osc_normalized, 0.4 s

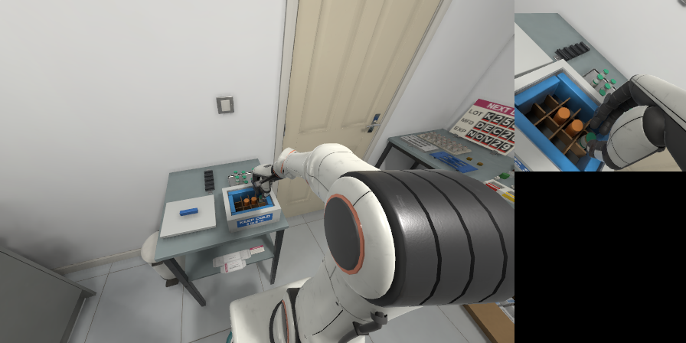R 538 -25 113, -1 2 -100, 97 23 0, 19, tips 21 46 177, 33 87 178, 9 86 178, -14 57 93, -30 55 85. Base. Camera 22 134 710, 73 -20 -65, -26 -97 0

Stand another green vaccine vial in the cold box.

[0.382, 0.110, 0.194, -0.005, -0.020, -0.149, 0.72, 0.000, 0.000, 0.000, 0.000, 0.000, 0.000, 0.000, 0.000, 0.000, 0.000, 0.000, 0.000, 0.000, 0.000, 0.000, 0.000, 0.000, 0.000]
